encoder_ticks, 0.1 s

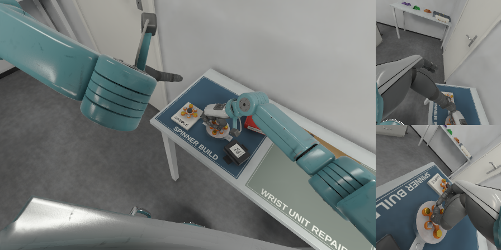R joints 46 9 -54 61 57 -51 -33, 518 -9 25, 1 1 -100, 44 90 1, 1, tips 18 34 106, 19 55 108, 6 45 65. L joints 99 34 -98 144 -132 115 24, 418 143 337, 72 -36 -59, -23 -93 29, 96, tips 15 12 123, 21 -106 124, 4 -106 125. Torso joints 383. Base. Camera 112 12 627, 54 10 -83, 18 -98 0
2570,2154,1438,2742,2698,1463,1668,1,18,34,106,19,55,108,6,45,65,3177,2433,932,3686,548,3356,2323,96,15,12,123,21,-106,124,4,-106,125,383,0,0,2048

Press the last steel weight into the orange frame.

2567,2142,1438,2703,2708,1478,1640,0,20,55,93,23,34,93,6,45,63,3178,2437,931,3681,547,3351,2317,96,15,12,123,21,-106,124,4,-106,125,382,0,0,2048
